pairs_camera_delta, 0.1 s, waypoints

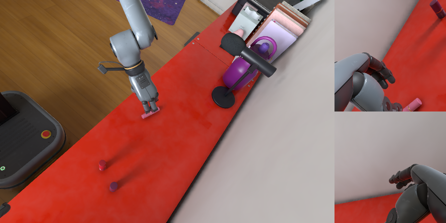R -269 228 352, 43 -2 90, 54 81 -24, 96, tips 17 -13 122, 29 106 124, 6 107 125, -18 107 121. L -83 -30 729, -3 38 92, -59 -76 29, 38, tips 17 -19 124, 26 -74 125, 6 -74 124, -13 -40 66. Camera 1411, 26 -45 -86

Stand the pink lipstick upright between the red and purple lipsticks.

R: position x=+0 y=+0 z=+0 | L: position x=+4 y=+5 z=+24 rotation rx=-0.8 ry=-0.2 rz=+0.3 grip=-7 thumb thumb_x=+1 thumb_y=-7 thumb_z=-1 index index_x=+0 index_y=+3 index_z=-1 middle middle_x=+0 middle_y=+3 middle_z=-1 ring ring_x=+0 ring_y=+0 ring_z=-1
